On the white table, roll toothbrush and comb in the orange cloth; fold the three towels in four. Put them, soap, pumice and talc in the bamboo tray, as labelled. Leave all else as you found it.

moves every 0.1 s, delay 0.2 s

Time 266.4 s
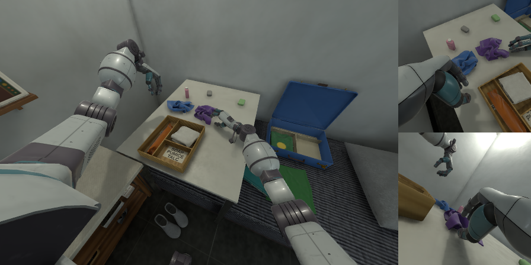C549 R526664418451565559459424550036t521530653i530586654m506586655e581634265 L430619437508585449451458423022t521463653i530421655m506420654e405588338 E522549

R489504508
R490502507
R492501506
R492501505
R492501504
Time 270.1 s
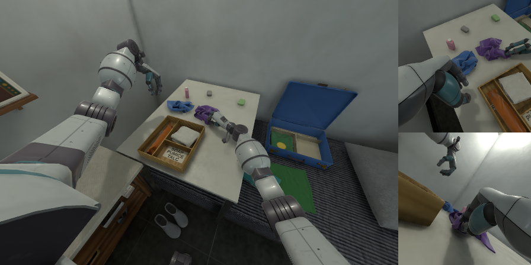C549 R517665420451565558459424550000t520545654i529562655m505560654e574634268 L430619437508585449451458423023t521464653i530420655m506420654e405588338 E522549

R502477503495500497500e530481509 L506500495503500498500t500506500
R502476503494500497500e530478510 L506500495503500498500
R502475503494500498500e532474511 L507500494503500498500
R504473502494501498500e537467513 L508500493503500497500
R505471501493503498500e541457515 L511500491503500497500
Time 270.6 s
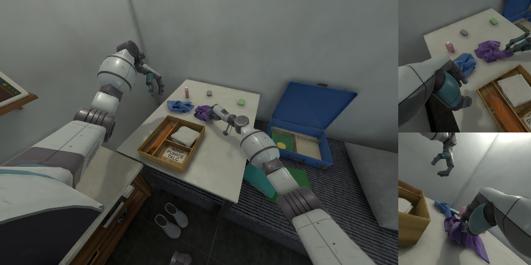C549 R518653421455572552456431557000t520545654i529562655m505560654e590623273 L433619434510588453450464421040t521472653i530412655m506412654e402594334 E522549

R505469500492504498500e541449517 L513500490503500497500
R506472499492504499500e534452515 L513499489503500497500
R506475499492504499500e523467509 L512501489502501497500
R506472499491505499500e514480505 L513501489503501496500
R506466499490507498500e508486504 L517500487504501496500
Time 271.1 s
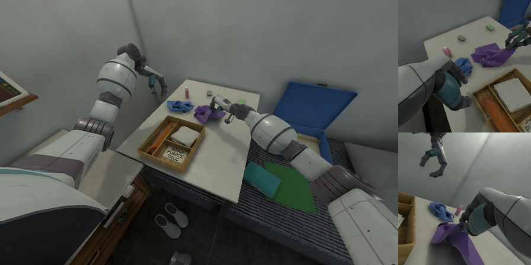C549 R521641421460580546457440568000t520545654i529562655m505560654e606604280 L439619430514590458448471420040t521472653i530412655m506412654e400600329 E522549

R509461499489508498500e506486504 L519499484504501496500
R510461499489509498500e504485505 L520499483503501495500
R512463498490509498500e505484506 L520501484503501495500
R512464496490510499500e506483506 L520501484504501495500
R513467494490511500500 L521501483503501495500
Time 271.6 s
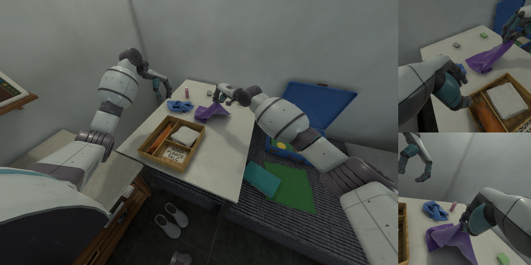C549 R526621420469589534467456584000t520545654i529562655m505560654e611594283 L449619422521591465445482419040t521472653i530412655m506412654e399611321 E522549

R514467493491511500500 L522500483503501495500
R517469491491512500500 L523501482503501495500
R519469489492513501500 L524502481503501494500
R521471488492514501500 L524501481503502494500
R521473487492514501500e511484499 L524501480502502494500
